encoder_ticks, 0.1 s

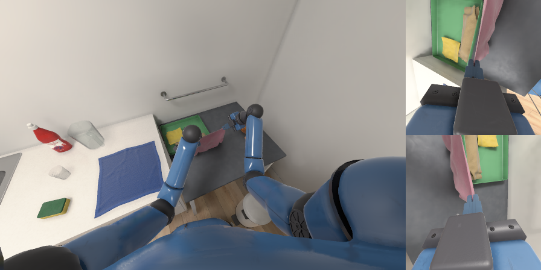R joints 15 24 98 32 -103 -115, 614 -242 1000, 36 44 -82, 82 26 50, 2. L joints -34 20 106 -14 -102 -46, 547 -34 998, 46 -2 -89, -85 -28 -44, 2. Torso joints 703. Base. Head -10 52. Camera 104 -14 1622, 60 -11 -79, -17 -98 0
2222,2318,3160,2415,873,737,2,1661,2278,3253,1884,891,1523,2,703,0,0,2048,1933,2641

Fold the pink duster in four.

2237,2285,3190,2417,868,724,0,1637,2251,3271,1874,894,1545,3,703,0,0,2048,1933,2641
